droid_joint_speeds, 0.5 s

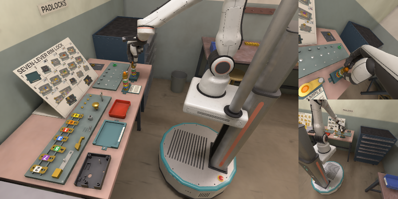R joints -11 2 125 -64 49 80, 574 -5 953, 3 -2 -100, 70 -71 4, 23, tips 20 45 176, 34 88 177, 8 90 177, -14 61 79, -31 59 72. Torso joints 476. Base. Camera 148 850 1443, 26 -72 -65, -93 -36 3

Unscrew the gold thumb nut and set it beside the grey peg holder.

[-0.10, 0.63, -0.82, 0.01, 1.55, 0.60, 0.79, 0.002, -0.004, 0.000, 0.000, 0.005, 0.001, 0.000, 0.002, 0.000, 0.001, -0.008, 0.023, 0.001, -0.008, 0.016, 0.000, 0.000, 0.000, 0.000]
